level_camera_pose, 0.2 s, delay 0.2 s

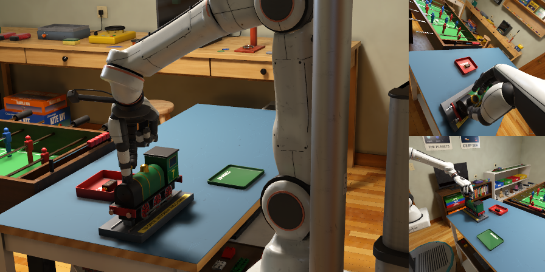R -200 530 1468, -1 100 1, -4 -1 100, 46, tips 21 32 176, 34 100 178, 9 100 177, -14 58 88, -30 55 80. Base. Camera 1482, -1 30 95, 100 3 0
R450633617499600501496499600046t500500500i500500500m500500500r500500500l500500500 B500500500

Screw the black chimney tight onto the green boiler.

R454615613500600501495499600047r500499505l501500505
